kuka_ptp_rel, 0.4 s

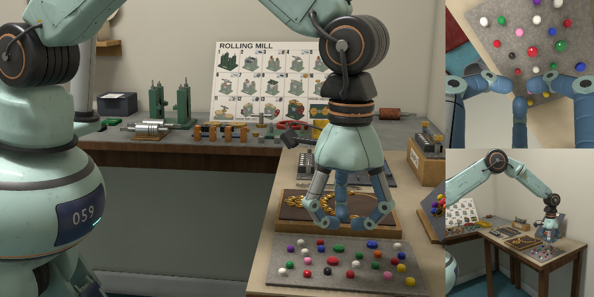R joints 8 40 78 2 53 -57, 566 -86 73, -1 0 -100, 67 74 0, 19, tips 0 -17 132, 15 9 133, -15 9 133. Torso joints 253. Camera 682 -789 367, -38 89 -25, 92 39 -1

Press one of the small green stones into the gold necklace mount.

PTP_REL {A1 -1.42, A2 3.92, A3 -4.04, A4 -0.26, A5 0.09, A6 1.57}
GRIP(18.8)
